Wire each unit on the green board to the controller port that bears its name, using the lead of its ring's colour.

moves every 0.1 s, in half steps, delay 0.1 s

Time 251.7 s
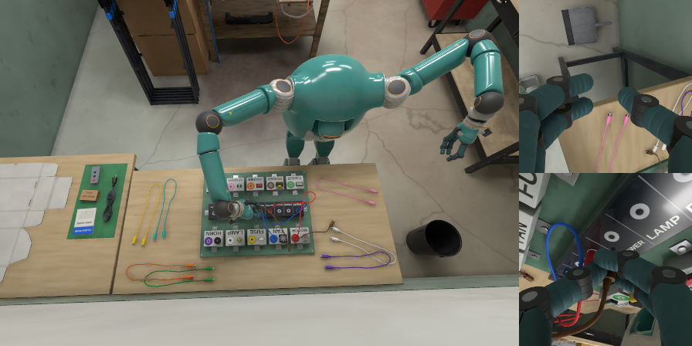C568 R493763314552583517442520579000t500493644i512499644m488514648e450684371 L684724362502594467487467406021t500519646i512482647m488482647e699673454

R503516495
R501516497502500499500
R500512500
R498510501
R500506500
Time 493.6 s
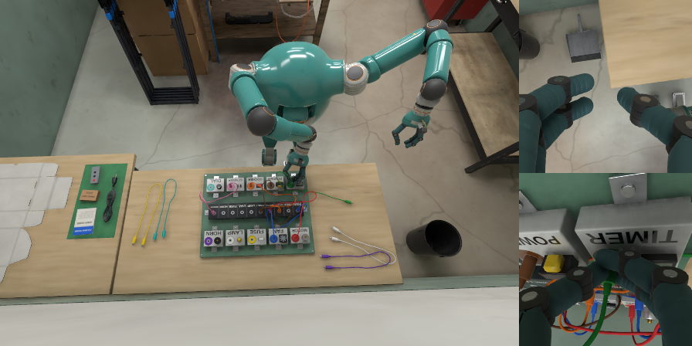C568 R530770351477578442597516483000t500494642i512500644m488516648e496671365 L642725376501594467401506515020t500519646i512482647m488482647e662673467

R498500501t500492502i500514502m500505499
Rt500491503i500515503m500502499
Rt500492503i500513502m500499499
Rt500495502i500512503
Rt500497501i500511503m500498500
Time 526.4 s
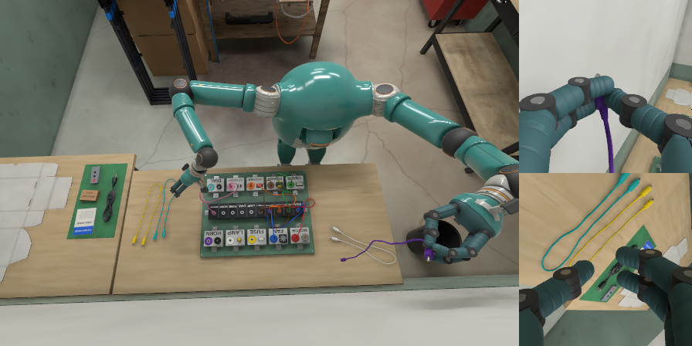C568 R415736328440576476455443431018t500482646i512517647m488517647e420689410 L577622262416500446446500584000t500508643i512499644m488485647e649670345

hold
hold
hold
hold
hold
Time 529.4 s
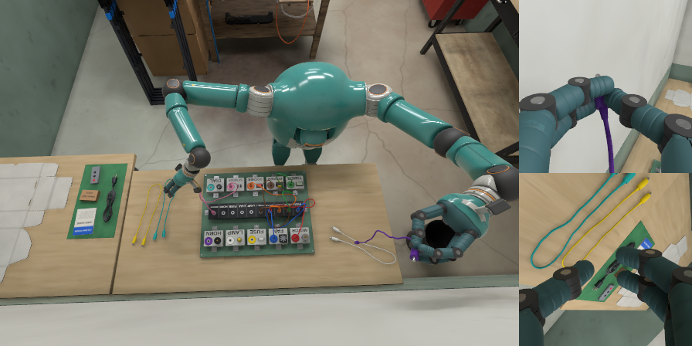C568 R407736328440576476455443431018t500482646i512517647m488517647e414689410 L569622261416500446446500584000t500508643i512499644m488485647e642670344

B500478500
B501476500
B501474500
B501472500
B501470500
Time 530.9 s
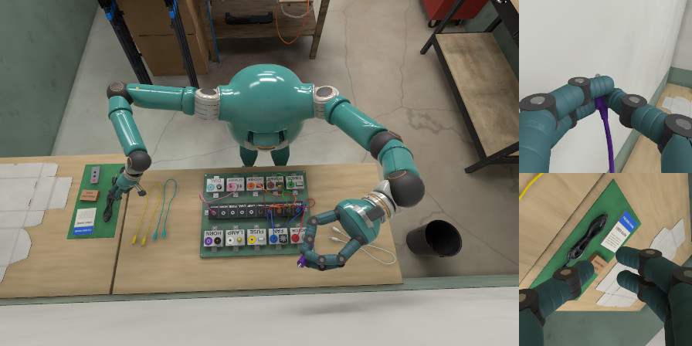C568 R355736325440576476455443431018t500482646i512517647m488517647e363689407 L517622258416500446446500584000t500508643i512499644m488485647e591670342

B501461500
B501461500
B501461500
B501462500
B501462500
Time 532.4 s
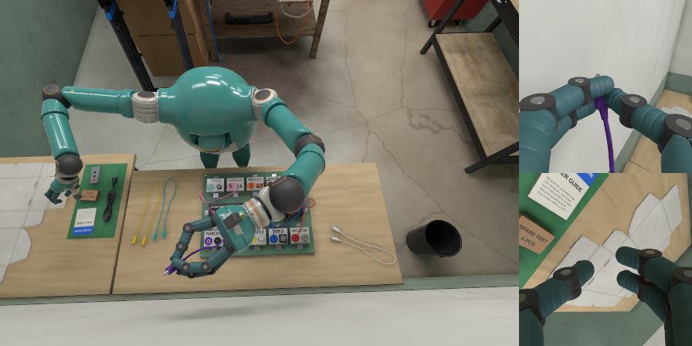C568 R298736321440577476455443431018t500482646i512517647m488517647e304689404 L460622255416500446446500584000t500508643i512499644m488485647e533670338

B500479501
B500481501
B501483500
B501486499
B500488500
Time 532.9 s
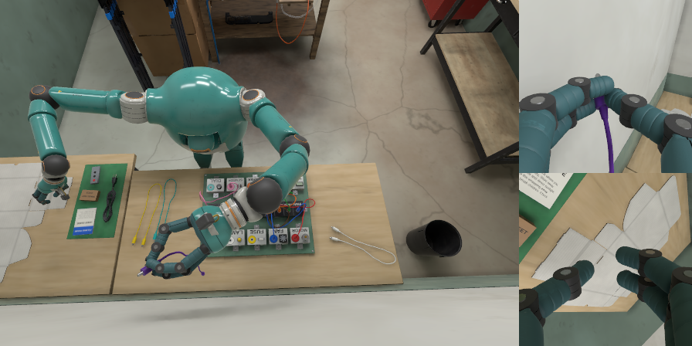C568 R286736321440577476455443431018t500482646i512517647m488517647e292689403 L448622254416500446446500584000t500508643i512499644m488485647e521670338

B500491500
B500494500
B500496500
hold
hold
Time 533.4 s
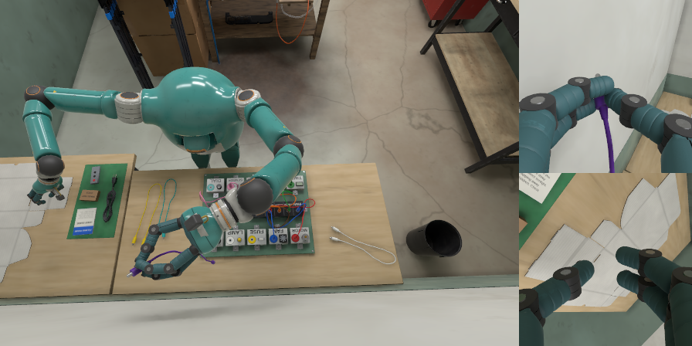C568 R282736320440577476455443431018t500482646i512517647m488517647e288689403 L444622254416500446446500584000t500508643i512499644m488485647e517670337

hold
hold
hold
hold
hold
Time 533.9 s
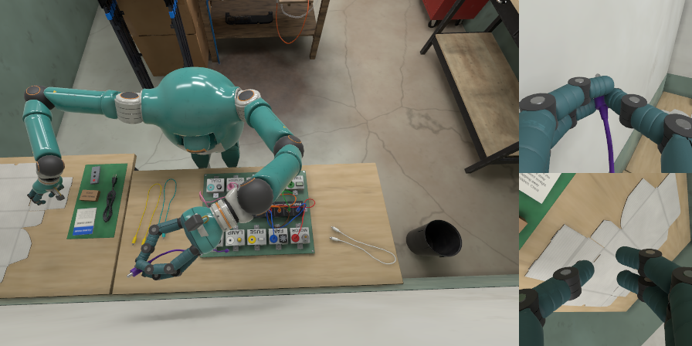C568 R283736320440576476455443431018t500482646i512517647m488517647e288689402 L445622254416500446446500584000t500508643i512499644m488485647e517670337

hold
hold
hold
hold
hold
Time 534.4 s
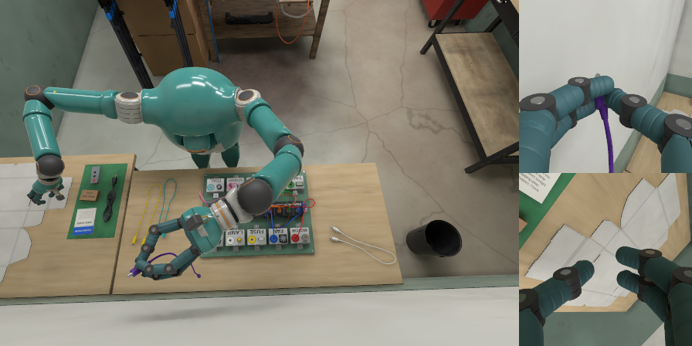C568 R283736320440576476455443431018t500482646i512517647m488517647e288689402 L445622254416500446446500584000t500508643i512499644m488485647e517670337

hold
hold
hold
L484500501
L468500504
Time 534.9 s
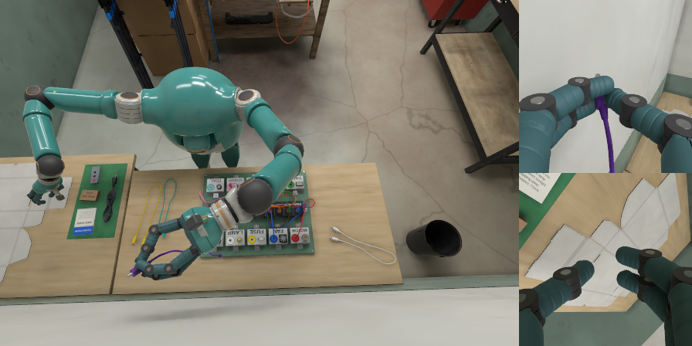C568 R283736320440576476455443431018t500482646i512517647m488517647e288689402 L444622254416500446446500584000t500508643i512499644m488485647e517670337

L447500507
L435500507
L429500509
L427500509
L429500509
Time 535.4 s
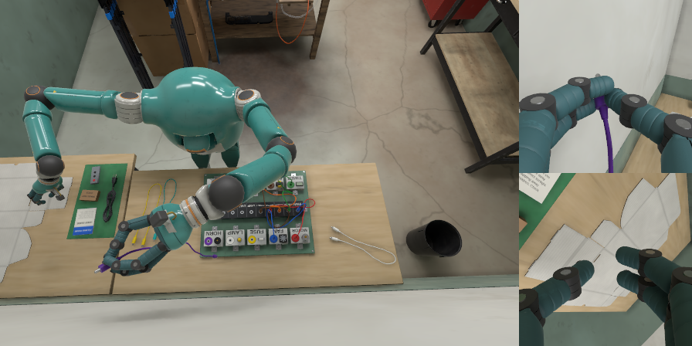C568 R283736320440576476455443431018t500482646i512517647m488517647e288689402 L428621256416500446446500584000t500508643i512499644m488485647e511668336

L431500508e466482499
L429500509
L429500509
L429502509
L431502508500498500500
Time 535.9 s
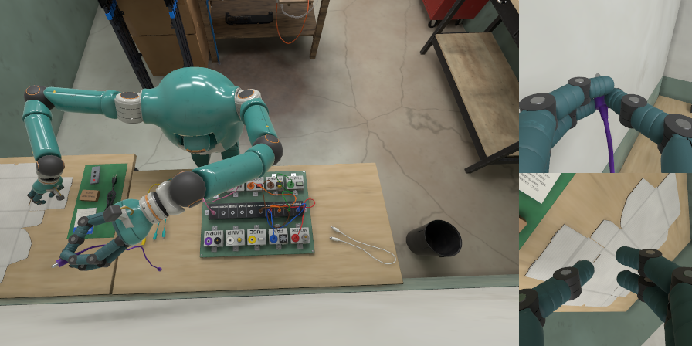C568 R283736320440576476455443431018t500482646i512517647m488517647e288689402 L408622258416500446446500584000t500508643i512499644m488485647e500664334

L432520510
L434542511
L448570509503500501500e500508494
L471590507511502501500e522512497
L502606512530506503500
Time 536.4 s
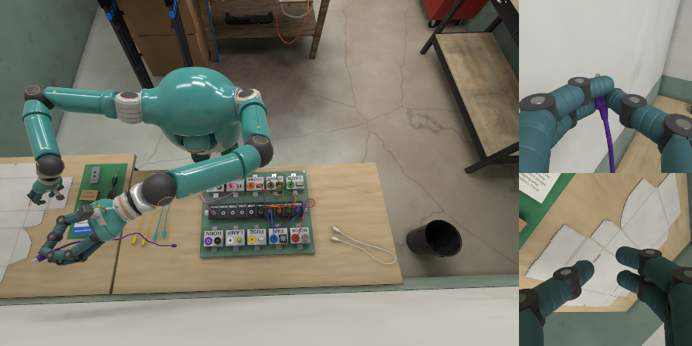C568 R282736320440577476455443431018t500482646i512517647m488517647e288689402 L392631260416500446446500584000t500508643i512499644m488485647e493664333

L525618519552510504500
L544614530564512502500t500493497i500503499m500511496
L557612540568510501500t500491496i500505498m500513495
L566606548569506498500t500489495i500506497m500515494e575524515
L571602550568504496500t500487494i500507496m500517493
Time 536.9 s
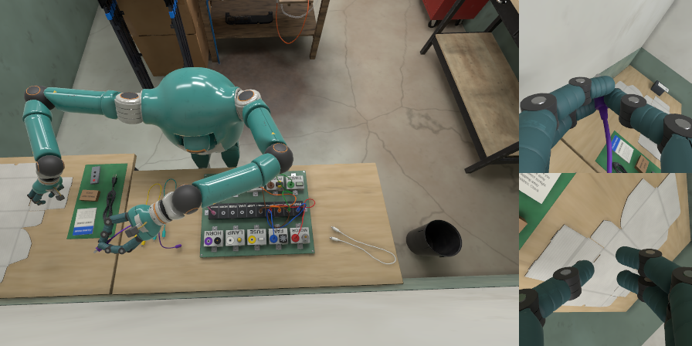C568 R283736320440577476455443431018t500482646i512517647m488517647e288689403 L401665269412523459453454575000t500507643i512500644m488485647e509673333

L573598554568500495500t500486493i500509496m500519492
L574600553569496492500t500484491i500510495m500520491
L574596553568494490500
L574596553567492486500i500510495m500521491
L574594551566490484500e545510529
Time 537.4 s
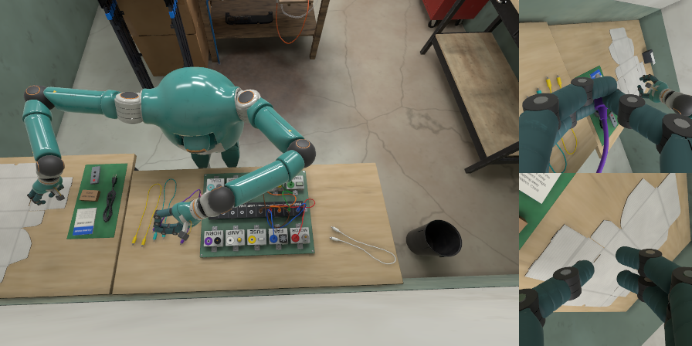C568 R283736320440577476455443431018t500482646i512517647m488517647e288689402 L422693285415548479448421531000t500506642i512501643m488485647e528679340

L574596551564488483500e542506531
L572596552563484479500
L571596550561482476500
L569602549558480472500
L566608546558478470500
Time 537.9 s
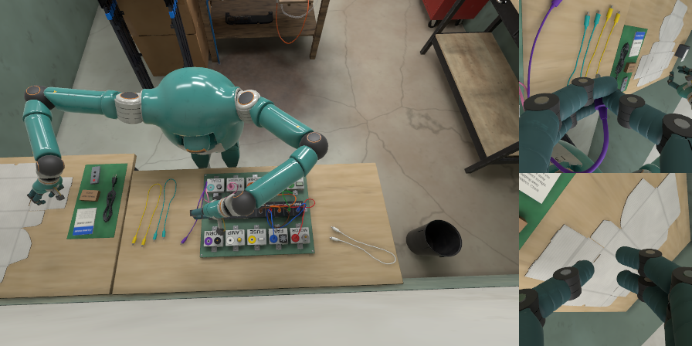C568 R283736320440576476455443431018t500482646i512517647m488517647e288689403 L442720300427568503434430473000t500506642i512501643m488486647e539682348

L555610539555476469500t500486493i500508496m500519492
L546614531551476469500t500487494i500507496e492512488
L533604523542478469500t500489495i500505497m500517493
L521592514533480472500t500488494i500506497m500518493
L511574507520488483500t500489494i500505497m500517493
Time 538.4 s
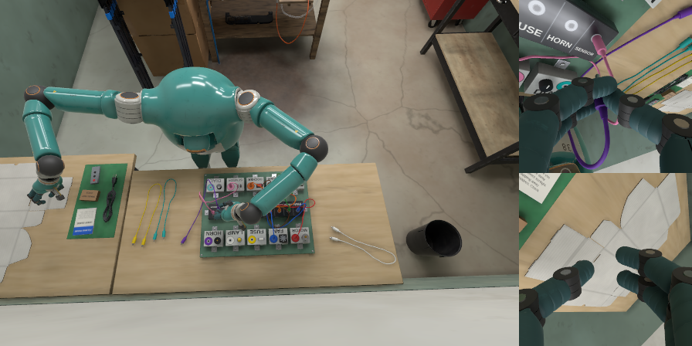C568 R283736320440576476455443431018t500482646i512517647m488517647e288689403 L455750310444580524431472433000t500507643i512501644m488486647e540686347

L505558503t500495498i500501500m500512496
L502546499
L500536500
L500522500i500502499
hold
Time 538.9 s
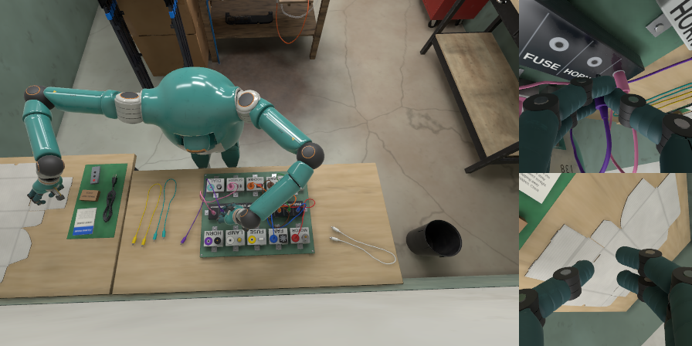C568 R283736320440576476455443431018t500482646i512517647m488517647e288689402 L456764311447581527432479430000t500508643i512500644m488486648e538692344

hold
hold
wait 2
L499496498
hold
hold
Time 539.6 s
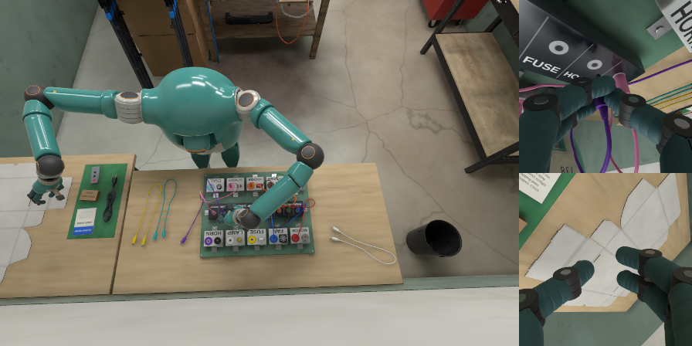C568 R283736320440576476455443431018t500482646i512517647m488517647e288689402 L456764311447581527432479430000t500508643i512500644m488486648e538692344

hold
L499510503504500499500
L499518503
L501520502504500499500
L500516500
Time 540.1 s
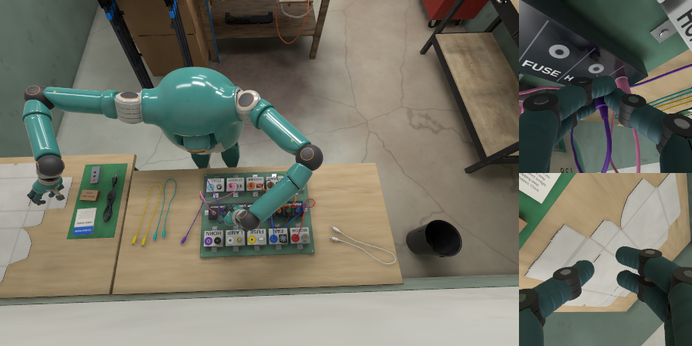C568 R283736320440576476455443431018t500482646i512517647m488517647e288689402 L456767311448580528432480430000t500508643i512500644m488486648e537693343

L500512500
L500510500
hold
Lt500492496i500503498m500513495
Lt500490495i500505497m500514494
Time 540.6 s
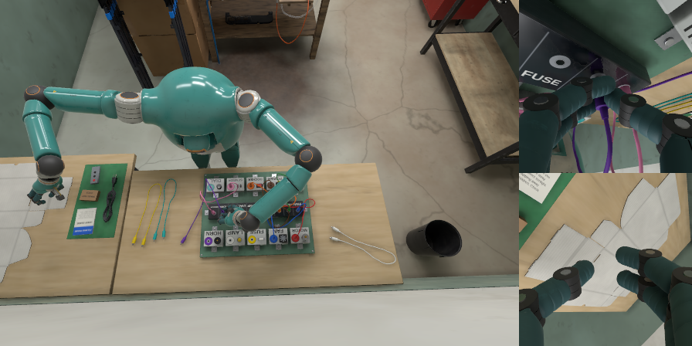C568 R283736321440576476455443431018t500482646i512517647m488517647e288689402 L456769311448580529432481429000t500508643i512500644m488486648e537695342

Lt500488494i500507496m500516493
Lt500483491i500510495m500520491
L500504500497500499500t500476485i500516491m500527487
L500508500t500474483i500517490m500528486
L500512500497500499500i500516490
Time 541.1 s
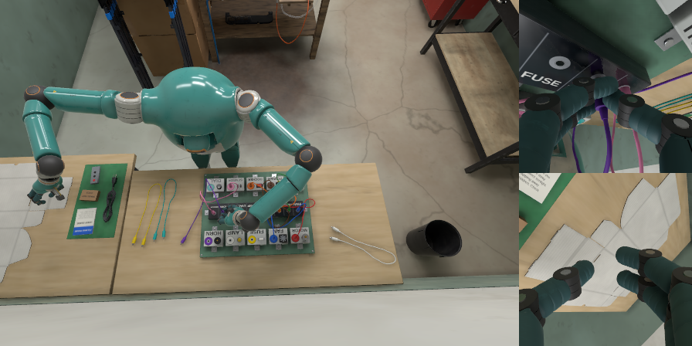C568 R283736320440576476455443431018t500482646i512517647m488517647e288689402 L456769311448581528432481430000t500506643i512503643m488486647e537695342

L500514500m500529485
L502516499e497498497
L502520499t500476485
hold
hold
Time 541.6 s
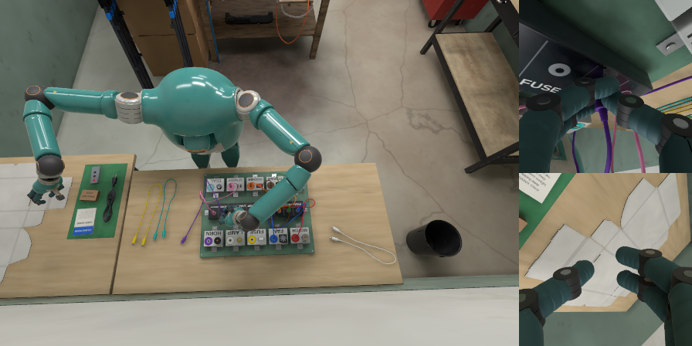C568 R282736321440576476455443431018t500482646i512517647m488517647e288689402 L456771311448581528432480430000t500505642i512503643m488486647e536695342

hold
hold
L502506499
L502502499t500482489i500512493m500523490
L502500499t500493497i500504498m500508497
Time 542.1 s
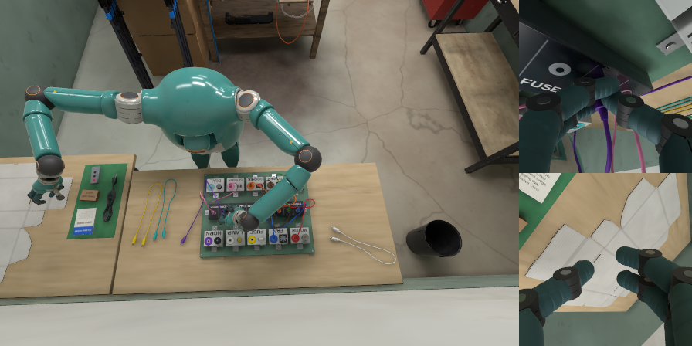C568 R283736321440576476455443431018t500482646i512517647m488517647e288689402 L456771311448581528432480430000t500505642i512503643m488486647e536694342

Lt500501500i500499500m500499500
Lt500502500i500498500m500498500
L500502500t500503500i500497500m500497500
Lt500503500i500496500m500497500
Lt500507501i500486502m500495499
Lt500508502i500485503m500498499
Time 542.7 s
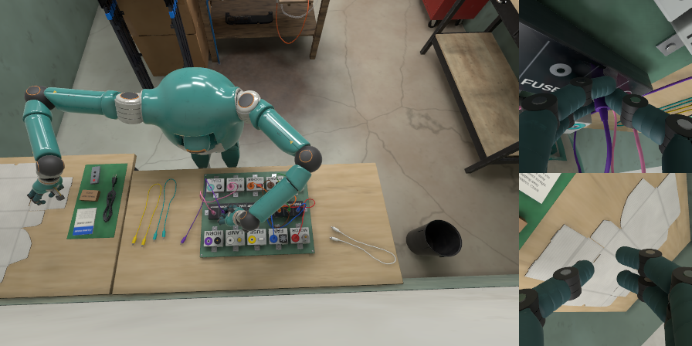C568 R283736320440576476455443431018t500482646i512517647m488517647e288689402 L456771311448581528432480430001t500509643i512500643m488482648e536694342

Lt500507502i500487502m500501499
hold
Li500494501
Lt500502501i500494502
hold
Li500494502
Li500494502
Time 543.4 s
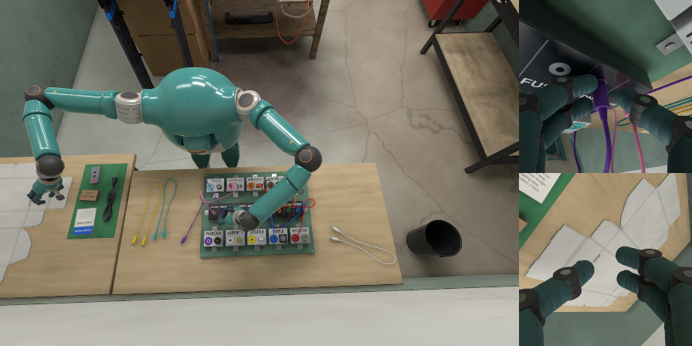C568 R283736320440576476455443431018t500482646i512517647m488517647e288689402 L456771311448581528432480430018t500519646i512485646m488482647e536694342

L502498499t500501500i500492502m500499500
L506482498
L509460495i500493502
L512432492i500500501
L511414488496502501500i500503499
L490414482476512504500i500504499
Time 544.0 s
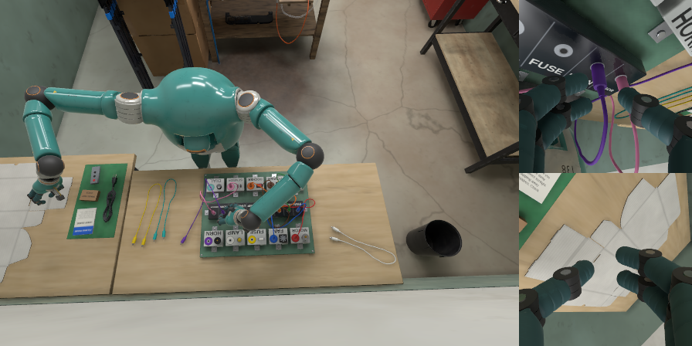C568 R283736320440576476455443431018t500482646i512517647m488517647e288689402 L458762310449581527432480430023t500519646i512477648m488481647e538690344

L465422478456524508500
L446446478444534508500e490468501
L437470476437536506500e481472494
L436486477437536502500e477478489
L436494479436536498500e474482485
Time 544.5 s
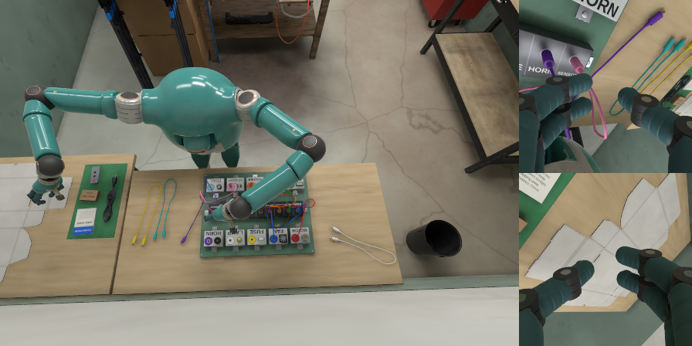C568 R283736321440576476455443431018t500482646i512517647m488517647e288689402 L448745303448585505420454461022t500519646i512481647m488481647e536681346

L439502482436536492500e468486481
L441504481437536487500e466484480
L445512480438534485500e456484476
L448524481439532480500
L452534482439532474500e452522463
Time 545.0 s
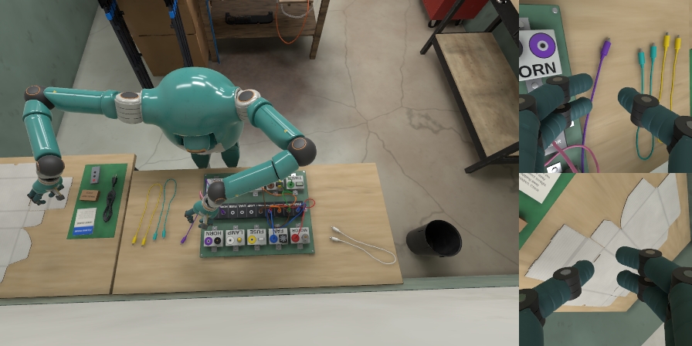C568 R283736321440576476455443431018t500482646i512517647m488517647e288689402 L431745297452583471413456521021t500519646i512481647m488481647e527677340

L455544483439534469500e458570455
L457550485441532467500e455602454
L459554484441528467500e453614461
L461554483447524467500e450614470
L465554484453520467500e449604481
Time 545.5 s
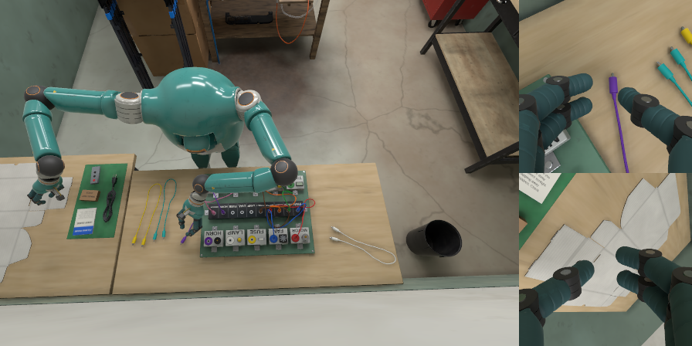C568 R283736320440576476455443431018t500482646i512517647m488517647e288689402 L419757292461571441420505559021t500519646i512481647m488481647e514696329

L473552483463516470500e457586491
L482548483471512476500e466568499
L489544485482506485500e478558503
L491540486491502492500e487544504
L495522491
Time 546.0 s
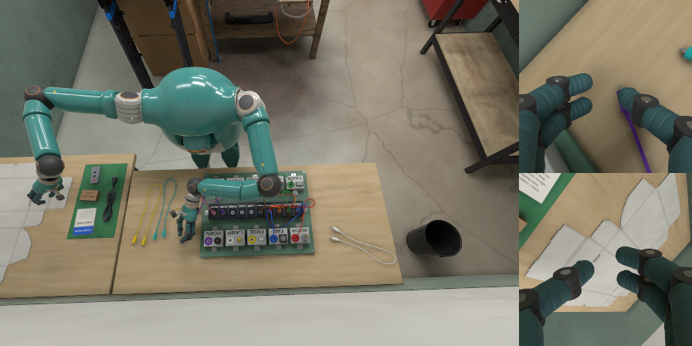C568 R283736320440576476455443431018t500482646i512517647m488517647e288689402 L412770288468559425434543562021t500519646i512481647m488481647e503718326

hold
L500502500
hold
hold
hold
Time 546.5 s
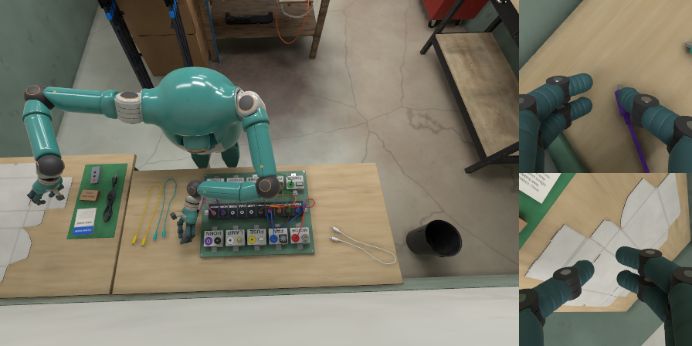C568 R283736320440576476455443431018t500482646i512517647m488517647e288689402 L412773286469558425434544561021t500519646i512481647m488481647e502721327

L496504506
L490508509
hold
L499502503
hold
hold
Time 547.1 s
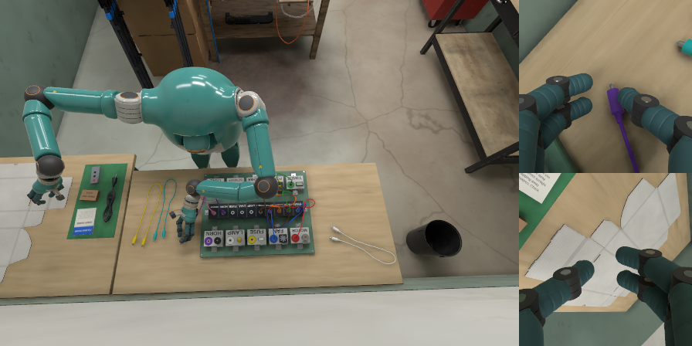C568 R283736320440576476455443431018t500482646i512517647m488517647e288689402 L410774288469558425434544561021t500519646i512481647m488481647e501722327

L500516500500502500500
L500530500
L500532500500502500500
L500528500
L500524500
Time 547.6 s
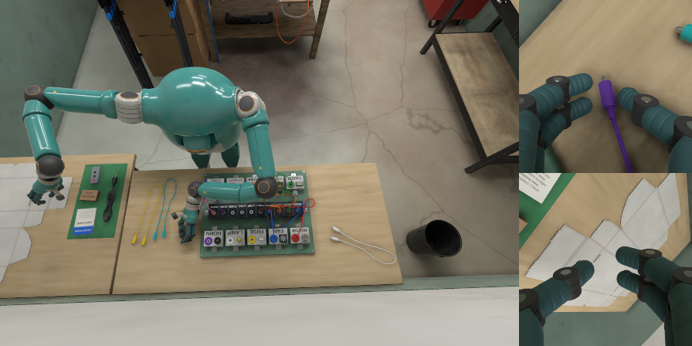C568 R283736320440576476455443431018t500482646i512517647m488517647e288689402 L410780288468558425435544562021t500519645i512481647m488481647e501726327

L502526499
Lt500498502i500506500m500505500
L507522496
L509520495t500501503i500506500m500505500
Lt500506503i500506500m500501500
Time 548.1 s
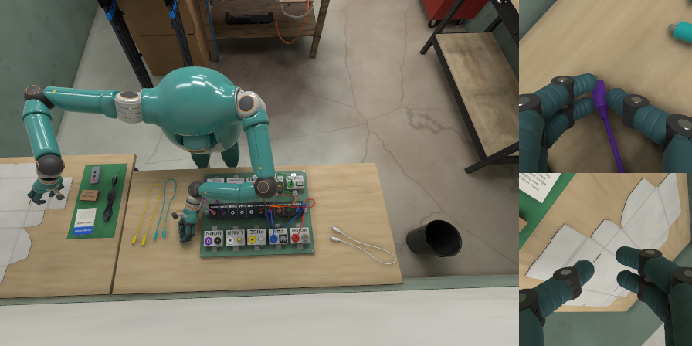C568 R282736321440576476455443431018t500482646i512517647m488517647e288689402 L409781288466557425435544562007t500509643i512486647m488483647e501728328

Li500506500
Li500506499
Li500506499
Lt500501501i500503498m500505498
Lt500492497i500508496m500512495
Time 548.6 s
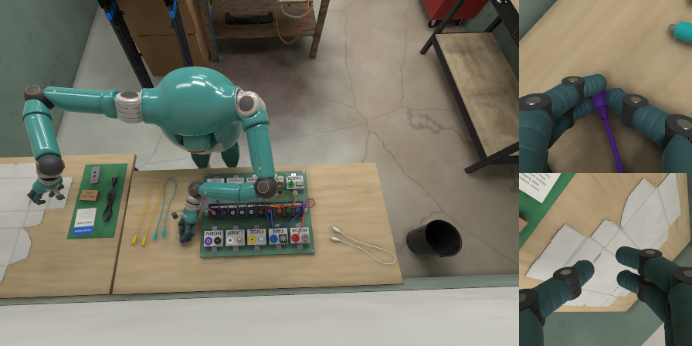C568 R282736321440576476455443431018t500482646i512517647m488517647e288689402 L409781288466557425435544562004t500509643i512493646m488483647e501728328

Lt500485493i500513493m500518493
L508502497t500485492i500513493m500520492
L508480497t500486493
L503456497i500510495m500521491
L500444500t500491496i500505498m500516494
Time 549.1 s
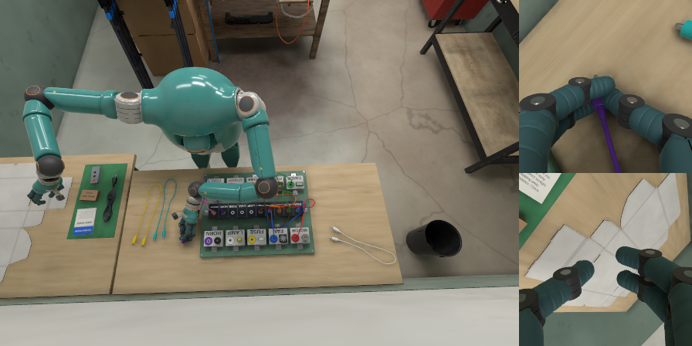C568 R283736320440576476455443431018t500482646i512517647m488517647e288689402 L410779288468558425435544562000t500506642i512499643m488484647e501727328

L501458502t500497499i500501500m500511496
L500482500t500498499
Lt500497499i500501500
Lt500495498
hold
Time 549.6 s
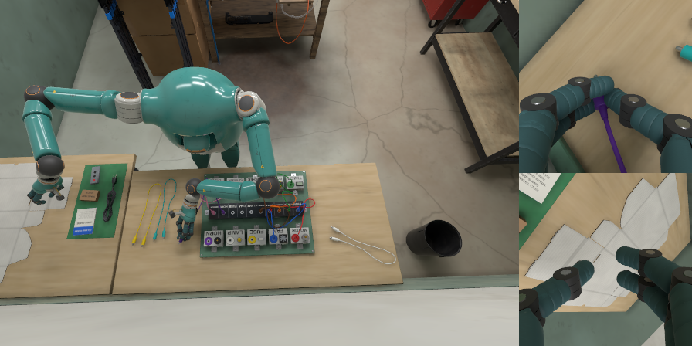C568 R283736320440576476455443431018t500482646i512517647m488517647e288689403 L410772288468558425435544562000t500508643i512499644m488485647e502723327

hold
hold
L500502500
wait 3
L500482500e501482496
L500460500501500496500e497464492
L504444501504504480500e487438487
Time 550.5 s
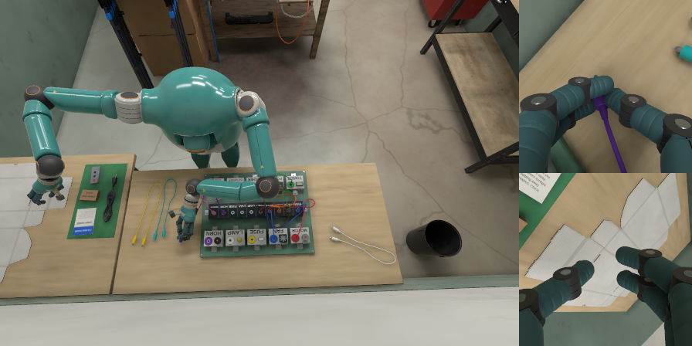C568 R283736320440576476455443431018t500482646i512517647m488517647e288689402 L410770288468558425435544562000t500507643i512499644m488485647e502722327

L508438499505508465500e476416485
L512434498507510451500t500493497i500503498
L516432497511512444500t500494498i500502499m500510497
L518434498517516442500t500492497i500504498m500512496
L520440498519518443500t500494497i500502499m500511496
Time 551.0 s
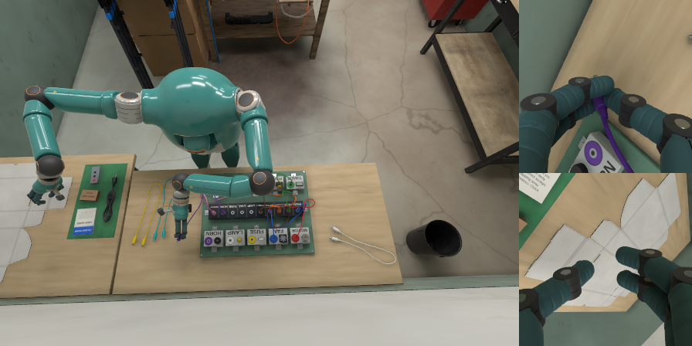C568 R283736320440576476455443431018t500482646i512517647m488517647e288689402 L413754287485570431459559569000t500507643i512499644m488485647e495699324

L522446497522518444500m500511496e459426509
L526450496524520444500t500494498
L534462493527522447500t500493497i500503499m500512496
L542478493530522450500
L549492490532524451500t500494497i500502499m500511496
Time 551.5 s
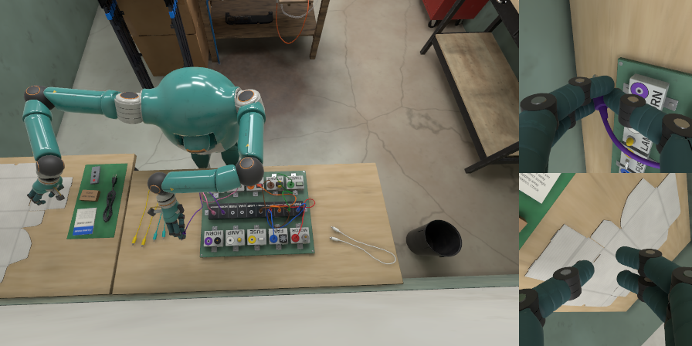C568 R282736321440576476455443431018t500482646i512517647m488517647e288689402 L421740286515584447505553585000t500507643i512499644m488485647e486682326

L552506491535524453500t500493497i500503499
L547522491538524456500t500490496i500505498m500513495
L541536491541524457500t500488494i500506496m500515494
L532548494540522462500t500491496i500505498m500513495e457522497
L519552494536518469500t500489494i500506497m500515494e450516502
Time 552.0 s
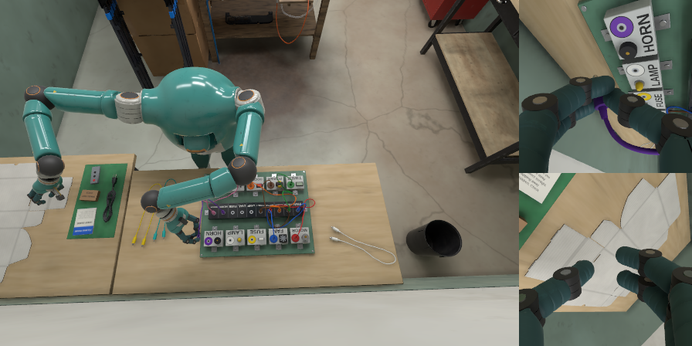C568 R283736321440576476455443431018t500482646i512517647m488517647e288689402 L435744285543585471540511591000t500507643i512499644m488485647e480683326

L509550495530514477500t500494498i500502499m500512496e454522502
L503546497524512484500
L501544497515508489500
L500544500508504493500
L500540500
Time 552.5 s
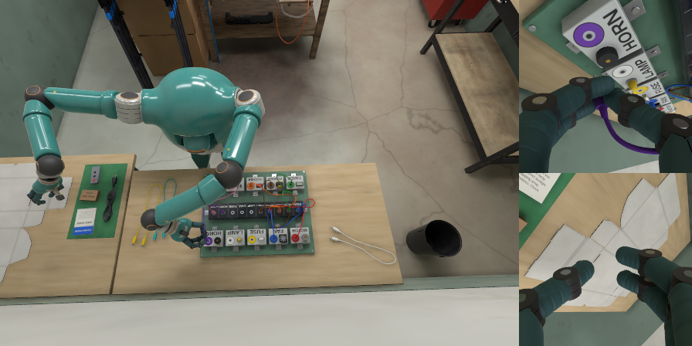C568 R283736320440576476455443431018t500482646i512517647m488517647e288689402 L439757284558581487550478584000t500507644i512499644m488485648e469690325

L500536500500502500500
L500522500
hold
hold
hold
